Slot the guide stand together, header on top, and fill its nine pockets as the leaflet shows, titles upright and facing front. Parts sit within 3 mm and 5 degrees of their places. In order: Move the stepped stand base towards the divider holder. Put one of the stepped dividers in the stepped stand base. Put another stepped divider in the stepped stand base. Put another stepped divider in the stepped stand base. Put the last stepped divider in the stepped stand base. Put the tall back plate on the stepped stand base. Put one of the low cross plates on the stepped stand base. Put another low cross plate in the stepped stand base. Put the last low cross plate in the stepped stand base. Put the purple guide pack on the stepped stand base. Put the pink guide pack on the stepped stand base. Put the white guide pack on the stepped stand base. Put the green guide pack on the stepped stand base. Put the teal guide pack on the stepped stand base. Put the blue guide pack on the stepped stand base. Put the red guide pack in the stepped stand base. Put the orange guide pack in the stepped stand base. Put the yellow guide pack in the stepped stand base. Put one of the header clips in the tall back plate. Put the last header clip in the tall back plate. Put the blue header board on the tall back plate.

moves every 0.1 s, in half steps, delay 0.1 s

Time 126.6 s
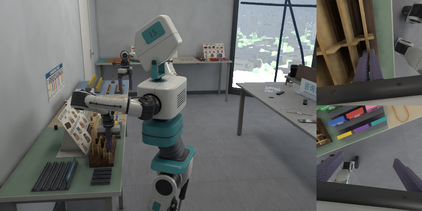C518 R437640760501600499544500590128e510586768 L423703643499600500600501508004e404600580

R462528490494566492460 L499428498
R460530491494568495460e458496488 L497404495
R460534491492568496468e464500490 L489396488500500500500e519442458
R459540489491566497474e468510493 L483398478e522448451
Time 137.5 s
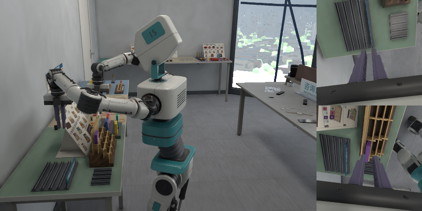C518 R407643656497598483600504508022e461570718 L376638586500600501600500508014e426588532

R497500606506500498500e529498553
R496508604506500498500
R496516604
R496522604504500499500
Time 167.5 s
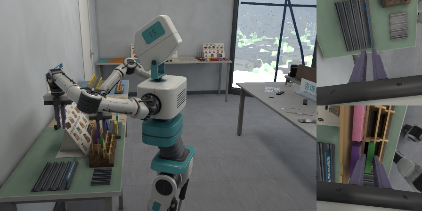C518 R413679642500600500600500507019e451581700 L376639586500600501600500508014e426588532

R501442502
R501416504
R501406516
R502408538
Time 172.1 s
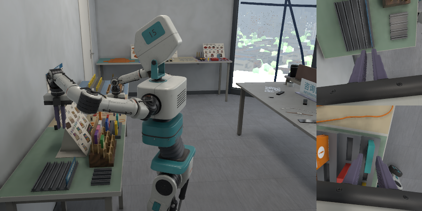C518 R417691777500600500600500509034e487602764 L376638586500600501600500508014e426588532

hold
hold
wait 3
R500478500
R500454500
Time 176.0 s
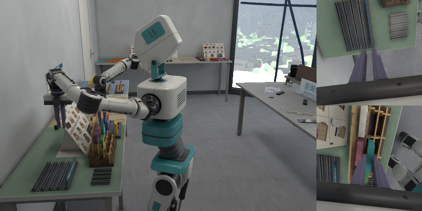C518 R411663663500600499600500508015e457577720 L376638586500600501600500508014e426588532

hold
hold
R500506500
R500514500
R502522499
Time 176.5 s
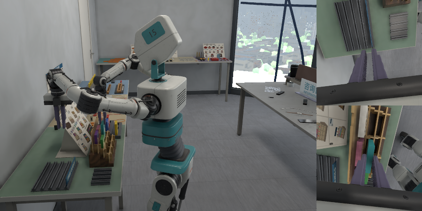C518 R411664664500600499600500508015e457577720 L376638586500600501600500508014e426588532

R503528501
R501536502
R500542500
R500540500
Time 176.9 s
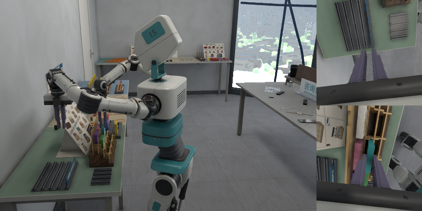C518 R411671664500600499600500508015e456580720 L376638586500600501600500508014e426588532

R500534500
R500522500
R500514500
hold
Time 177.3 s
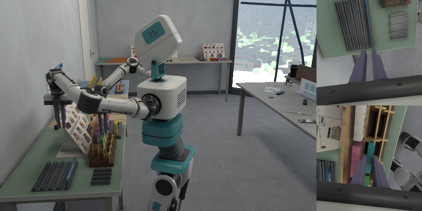C518 R411678664500600499600500508015e454584720 L376638586500600501600500508014e426588532

hold
hold
R500500500500500500510
R500500500500500500504
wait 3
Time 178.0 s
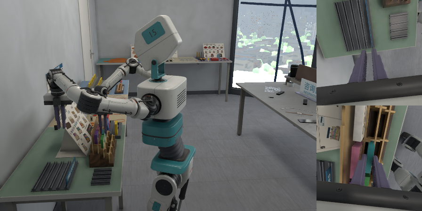C518 R411679664500600499600500508015e454584720 L376638586500600501600500508014e426588532

hold
R500488500
R500466500
R501438502e516466501
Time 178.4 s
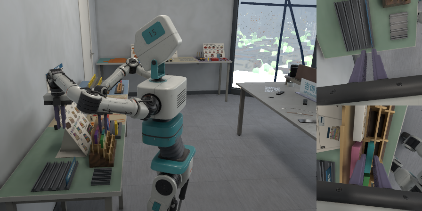C518 R411678664500600499600500508019e454584720 L376639586500600501600500508014e426588532

R501412504
R497402517500500500503
R497408541
R494434569502500499505
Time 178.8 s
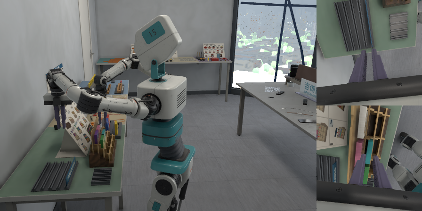C518 R411660665499600499600501508019e459575722 L376638586500600501600500508014e426588532

R493470592
R491504603e531508559
R490526606e528516556
R491536603500500500504e524524554
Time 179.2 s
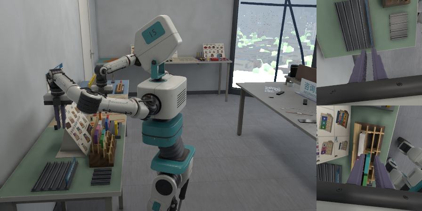C518 R409652684500600500600500508024e466574733 L376638586500600501600500508014e426588532

R493542599e522528550
R493544599
R491544601
R490544599502500499505
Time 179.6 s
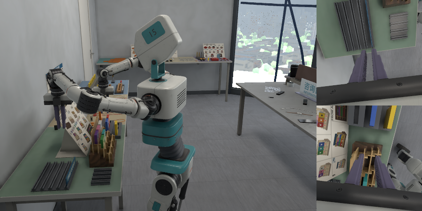C518 R407661706500600499600500508028e471580745 L376638586500600501600500508014e426588532

R492546598
R491546586
R495546567501500502500
R497540541
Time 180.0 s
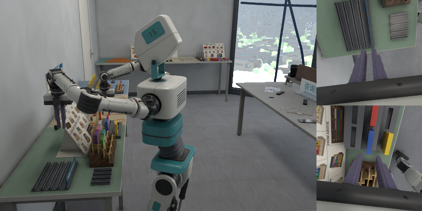C518 R405671727501600499600499508033e474588752 L376638586500600501600500508014e426588532

R497528517
R498516504
Re498496497
hold
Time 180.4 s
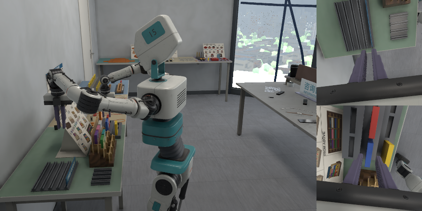C518 R405678733500600500600500508033e475592753 L376638586500600501600500508014e426588532

hold
hold
R500514500
R500526500
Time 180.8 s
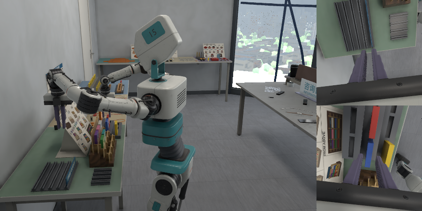C518 R405678733500600500600500508033e474591753 L376638586500600501600500508014e426588532

R500532500
R497530499500498500500
R500524500
R500514500500500500500
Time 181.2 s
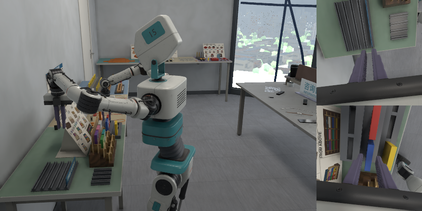C518 R404684733500600500600500509033e473594753 L376638586500600501600500508014e426588532

R500506500
hold
R500500500500500500467
hold
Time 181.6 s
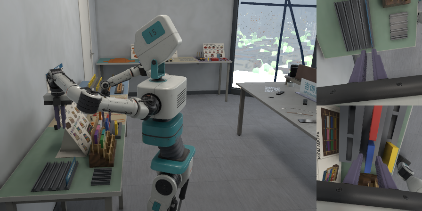C518 R404686733500600500600500509033e473595753 L376638586500600501600500508014e426588532

hold
hold
hold
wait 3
R500478500
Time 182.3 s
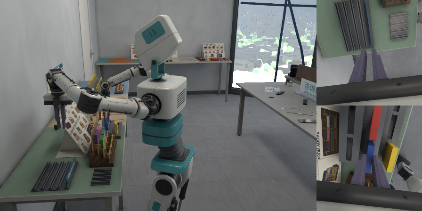C518 R404686733500600500600500509015e473595753 L376638586500600501600500508014e426588532

R500450500
R499420498
R501400494e512454492
R503394479e510448486
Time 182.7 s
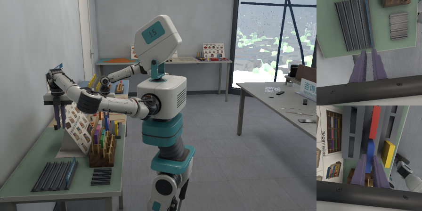C518 R404676733500600500600500509015e475591753 L376638586500600501600500508014e426588532

R503400459e504452481
R505408443e499454474
R507416432
R507422422
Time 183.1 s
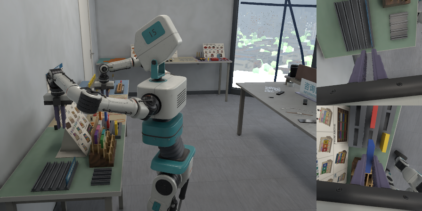C518 R405654725500600500600500509015e476580749 L376639586500600501600500508014e426588532

R507428418
R507432415
R508442409
R509472407e484472455
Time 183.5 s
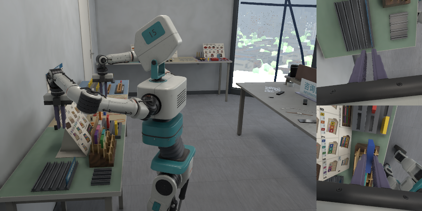C518 R407638707500600500600500509015e474572741 L376638586500600501600500508014e426588532

R508510409500502500500
R506556431
R503588454
R501600477
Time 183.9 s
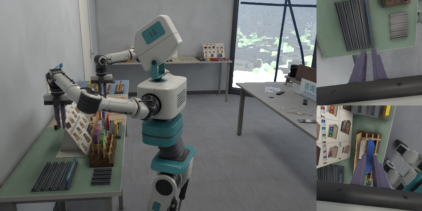C518 R409639688500600501600500508015e469569732 L376638586500600501600500508014e426588532

R502594489e482530505
R502574496e488522503
R500550500
R500528500
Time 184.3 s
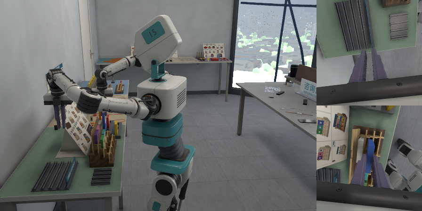C518 R409659685500600500600500508015e465575733 L376638586500600501600500508014e426588532

R500514500
R500506500
hold
hold
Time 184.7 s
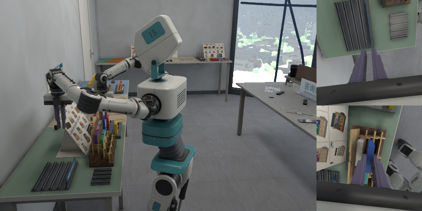C518 R409664685500600500600500508015e464577733 L376638586500600501600500508014e426588532

R500506500498500501500
R500516500
R503524501
R502528499
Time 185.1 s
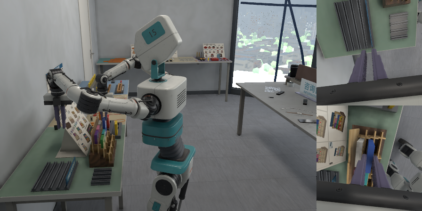C518 R410666685500600499600500508015e464578733 L376638586500600501600500508014e426588532

R502534499
R502540499
R500540500
R502534499
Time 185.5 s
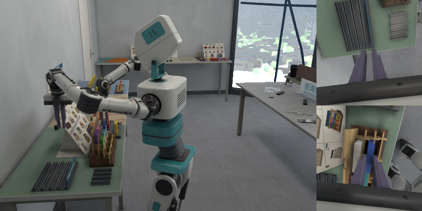C518 R410674685500600500600500508015e462581734 L376638586500600501600500508014e426588532

R502522499
R500512500
R500506500
hold
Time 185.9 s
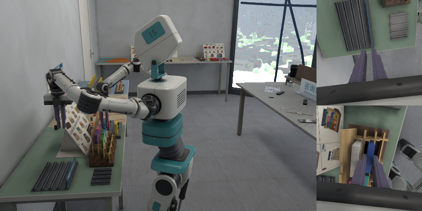C518 R410679684500600499600500508015e461584734 L376638586500600501600500508014e426588532

hold
R500500500502500499510
R500500500502500499504
hold
R500500500
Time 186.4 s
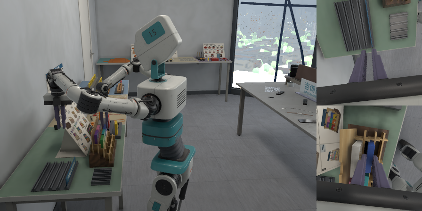C518 R410679684500600500600500508015e460584733 L376638586500600501600500508014e426588532

R500496500
R500480500
R500458500
R501432502e517466500
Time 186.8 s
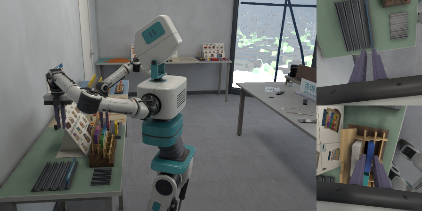C518 R410677684500600500600500508019e461583733 L376639586500600501600500508014e426588532

R499412506e524458500
R496408519e527464508
R495414539500500500504e531472517
R495438567e532484529
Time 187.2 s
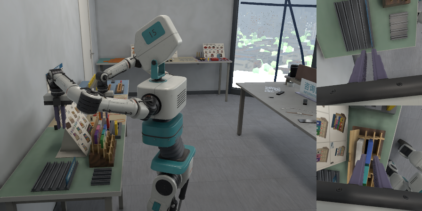C518 R410660686500600500600500508019e466576734 L376639586500600501600500508014e426588532

R494468587499500498506e530500537
R491496596
R492514598
R493528597
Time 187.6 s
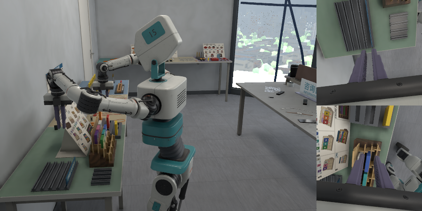C518 R408651704500600499600500508025e472575742 L376638586500600501600500508014e426588532

R491532596503500501504
R491536593
R491536593e514524524
R491538593e512524521
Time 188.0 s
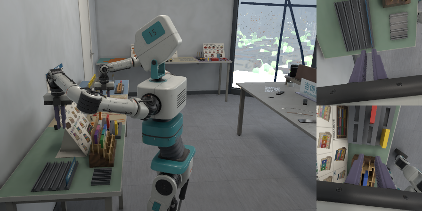C518 R406658725500600500600500508029e476582750 L376638586500600501600500508014e426588532

R490540592500500500504e508530519
R492548588e501534516
R493552582
R495550559
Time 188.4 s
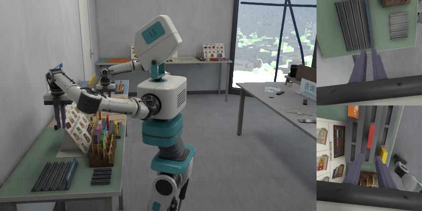C518 R404667745500600499600500508033e477588754 L376638586500600501600500508014e426588532

R497546534
R499534516
R498520504
R498508501501500502500
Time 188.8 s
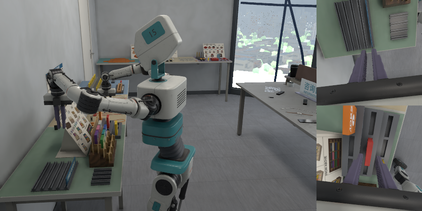C518 R403677754500600499600500508033e476594756 L376638586500600501600500508014e426588532

hold
hold
hold
R499514498
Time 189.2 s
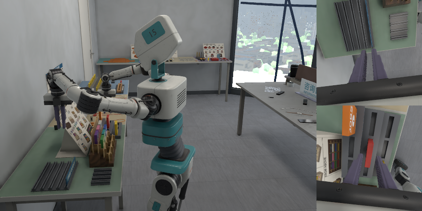C518 R403678754500600500600500508033e476595756 L376638586500600501600500508014e426588532

R499528498
R499534498
R500532500
R500522500500498500500
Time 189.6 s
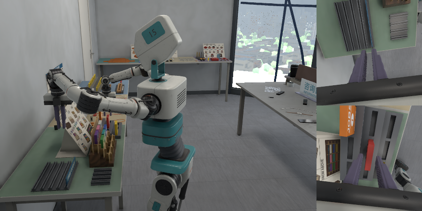C518 R403684754500600500600500508033e476597756 L376638586500600501600500508014e426588532

R500514500
hold
hold
R500500500500500500467
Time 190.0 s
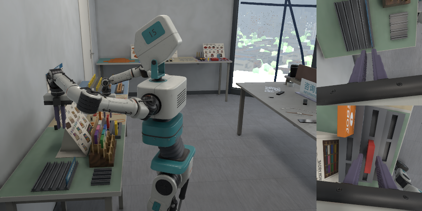C518 R403686754500600500600500509033e475599756 L376638586500600501600500508014e426588532

hold
hold
hold
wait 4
R500476500
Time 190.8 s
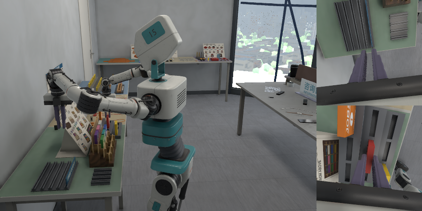C518 R403686754500600500600500509015e475599756 L376638586500600501600500508014e426588532

R500450500
R501420497
R502404489e509452492
R506408462
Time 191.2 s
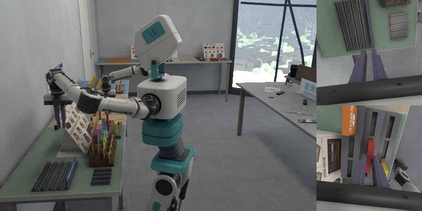C518 R403676754500600500600500509015e477595756 L376638586500600501600500508014e426588532

R511422432
R513438413
R514448403
R514454401
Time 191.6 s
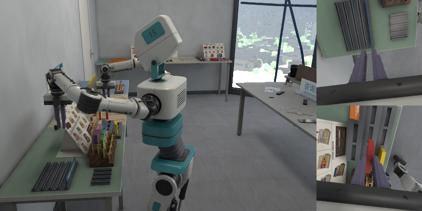C518 R405659741500600500600500509015e479584753 L376638586500600501600500508014e426588532

R514458401e492462474
R515460398e489462469
R515460398e486466466
R516460399
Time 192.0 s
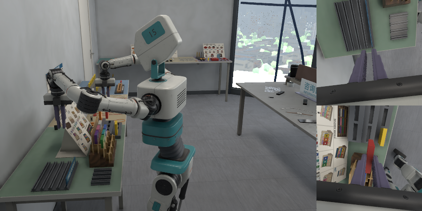C518 R408649719500600500600500509015e477576748 L376638586500600501600500508014e426588532

R516458399500502500500
R515460398
R513460399
R513460399e483470446
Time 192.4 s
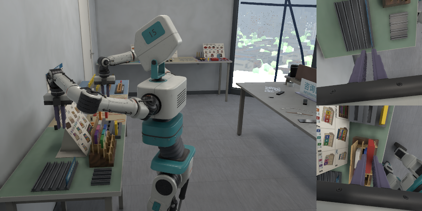C518 R412640696500600501600500508015e474569739 L376638586500600501600500508014e426588532

R515460398e485468440
R517468397e484474438
R515480395e482482438
R514502396e478490435
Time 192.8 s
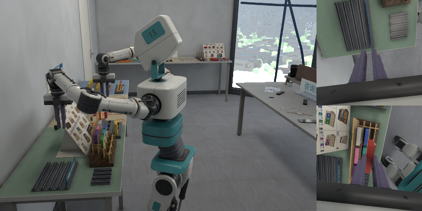C518 R416632674500600501600500508015e470563725 L376639586500600501600500508014e426588532

R513524399e476498436
R512552412e474510448
R510574430e472520459
R508592451e470528470
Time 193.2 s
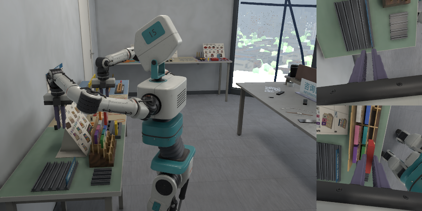C518 R419637652500600501600500508015e464562711 L376638586500600501600500508014e426588532

R503600466497500499500e471532479
R503600479
R502592489
R501570497
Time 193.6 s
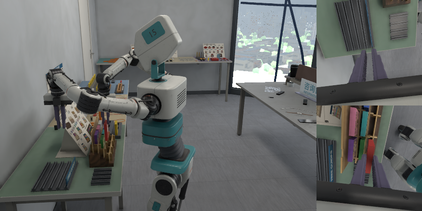C518 R420659643500600500600500508015e458569705 L376638586500600501600500508014e426588532

R500548500
R500528500
R500514500
R500506500
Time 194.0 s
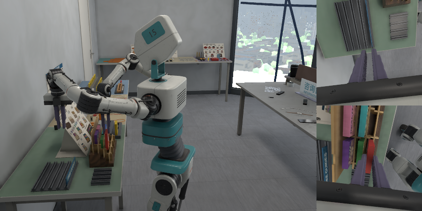C518 R420670643500600500600500508015e455574704 L376638586500600501600500508014e426588532

hold
hold
hold
R500506500
R498516501
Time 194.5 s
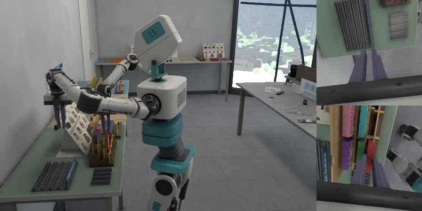C518 R420671643500600500600500508015e454575703 L376638586500600501600500508014e426588532

R500524500
R502528499
R503534501
R504540502
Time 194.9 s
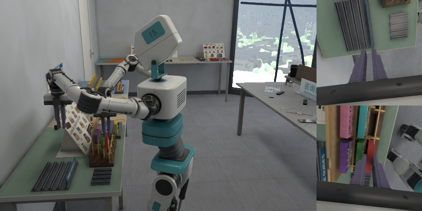C518 R420676643500600500600500508015e453577703 L376638586500600501600500508014e426588532

R501540502
R500534500e495510489
R499522498e498504489
R500512500e498504497
